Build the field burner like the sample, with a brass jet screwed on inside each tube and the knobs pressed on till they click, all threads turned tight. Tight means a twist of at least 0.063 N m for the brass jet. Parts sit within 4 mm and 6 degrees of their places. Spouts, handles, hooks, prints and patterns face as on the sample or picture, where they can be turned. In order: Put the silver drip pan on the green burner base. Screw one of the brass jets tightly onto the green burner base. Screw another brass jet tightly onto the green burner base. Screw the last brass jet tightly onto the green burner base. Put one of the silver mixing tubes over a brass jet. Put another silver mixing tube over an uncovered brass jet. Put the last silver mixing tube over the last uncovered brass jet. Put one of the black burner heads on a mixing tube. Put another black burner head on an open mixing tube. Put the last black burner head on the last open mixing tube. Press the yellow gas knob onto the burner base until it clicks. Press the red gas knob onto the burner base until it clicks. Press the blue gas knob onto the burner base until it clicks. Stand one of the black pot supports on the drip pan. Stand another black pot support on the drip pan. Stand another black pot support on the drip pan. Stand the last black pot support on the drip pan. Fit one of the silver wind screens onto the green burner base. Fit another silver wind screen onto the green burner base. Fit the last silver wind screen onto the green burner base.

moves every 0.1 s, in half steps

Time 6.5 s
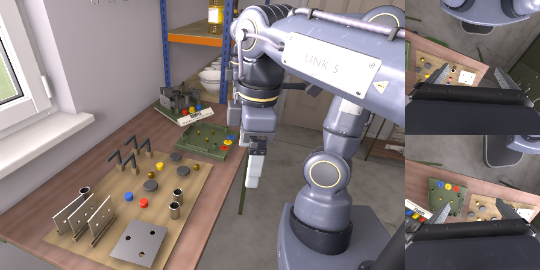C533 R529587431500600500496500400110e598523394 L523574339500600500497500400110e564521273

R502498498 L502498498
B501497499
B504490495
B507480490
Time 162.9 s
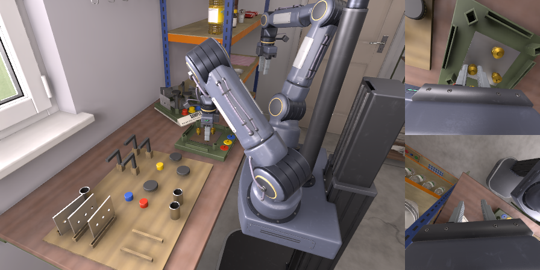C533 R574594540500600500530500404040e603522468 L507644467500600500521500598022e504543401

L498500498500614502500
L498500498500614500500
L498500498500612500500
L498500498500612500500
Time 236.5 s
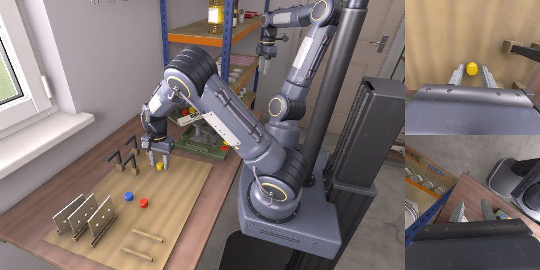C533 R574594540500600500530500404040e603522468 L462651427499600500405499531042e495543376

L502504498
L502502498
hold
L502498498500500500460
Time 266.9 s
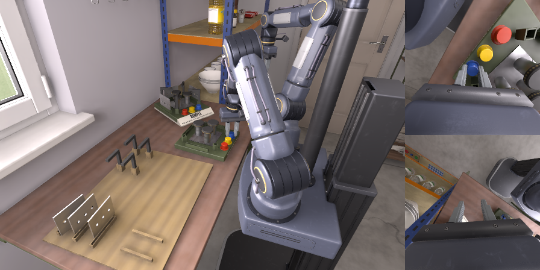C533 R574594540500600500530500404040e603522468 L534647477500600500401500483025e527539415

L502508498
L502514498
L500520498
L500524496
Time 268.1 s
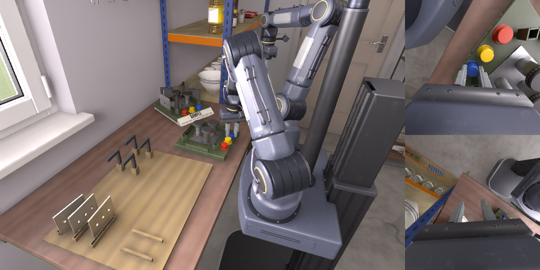C533 R574595540500600500530500404040e603522468 L534648477500600501401500483025e527540416

L500512496
L500510496
L500508496498500500510
L500508496498500500508
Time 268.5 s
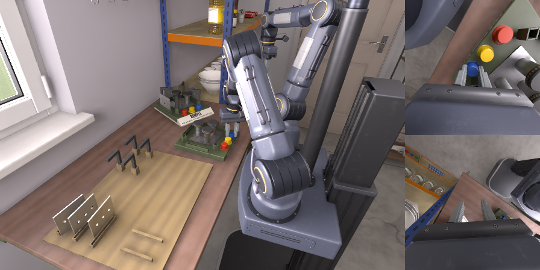C533 R574594540500600500530500404040e603522468 L534648477500600500401500483025e527540416

hold
L500508496500500500500
L504502498
L502488496
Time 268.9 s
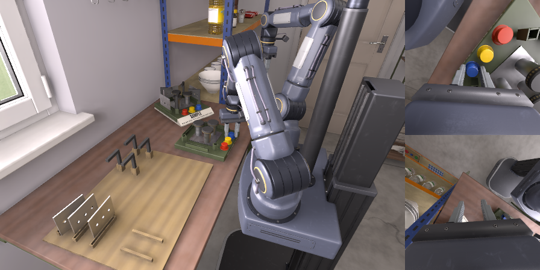C533 R574595540500600500530500404040e603522468 L534648477500600500401500483033e527540416

L502470496500498500500
L500454498500488500500
L498448498500478500500
L494450494500470500500
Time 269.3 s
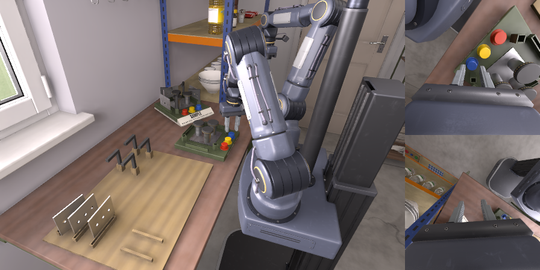C533 R574594540500600500530500404040e603522468 L533639477500600500404500472033e528537412

L490456492500464500500
L484460493500462500500
L477466489500462500494
L471472487500462500500
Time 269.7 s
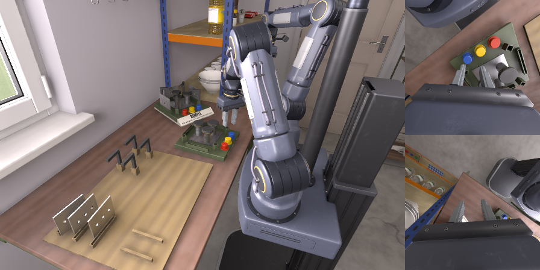C533 R574594540500600500530500404040e603522468 L529631475500600500415500447033e530533407

L467478485500462500500
L463482484500464498500
L457488482500464498500
L453490480500462500500
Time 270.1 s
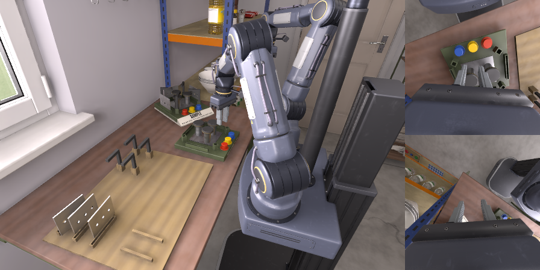C533 R574594540500600500530500404040e603522468 L521628472501600500433501426027e529531404

L451494478500462500500
L451494478500464500500
L449494478500462500500
L449494478500462500500
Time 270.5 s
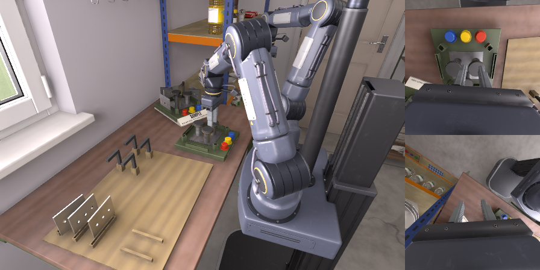C533 R574594540500600500530500404040e603522468 L510626467501600500456501410027e527531401

L449494478500462500500
L449494478500464500500
L451494478500464500500
L451494478500462500500
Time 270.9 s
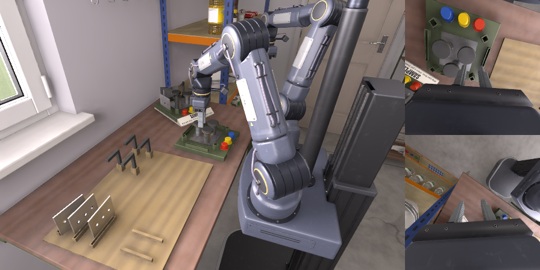C533 R574594540500600500530500404040e603522468 L499625463502600500482501402027e525530399

L449494478500462500500
L451494478500464500500
L451494478500464500500
L451494478500464500500
